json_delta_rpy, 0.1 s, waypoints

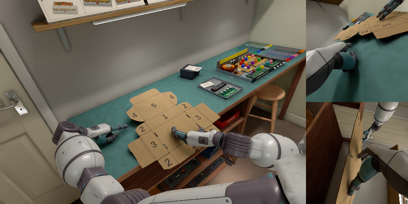R 604 60 818, 86 -36 -36, 44 88 16, 119, tips 21 -13 151, 30 130 153, 6 130 155. L 830 399 781, 5 -21 -98, -24 95 -21, 0, tips 39 -102 108, 38 -175 123, 8 -41 91. Base. Camera 159 499 1431, 72 -42 -56, -57 -82 -11

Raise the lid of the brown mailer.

{"right": {"position": {"x": 0.8, "y": 0.3, "z": -2.4}, "rotation": {"roll": 0.3, "pitch": -0.1, "yaw": 0.0}, "thumb": {"thumb_x": 5.5, "thumb_y": -0.5, "thumb_z": 0.6}, "index": {"index_x": 0.1, "index_y": -0.6, "index_z": 0.3}, "middle": {"middle_x": -0.1, "middle_y": -0.1, "middle_z": 0.0}}, "left": {"position": {"x": -0.1, "y": -0.3, "z": -0.2}, "rotation": {"roll": 0.6, "pitch": 0.4, "yaw": 0.1}, "grip": 0.01, "thumb": {"thumb_x": -1.0, "thumb_y": 0.4, "thumb_z": 0.4}, "index": {"index_x": 0.1, "index_y": -3.3, "index_z": -4.0}, "middle": {"middle_x": 0.0, "middle_y": -1.9, "middle_z": -3.1}}, "base": {"forward": 0.1, "left": 0.0, "turn_left": 0.0}}
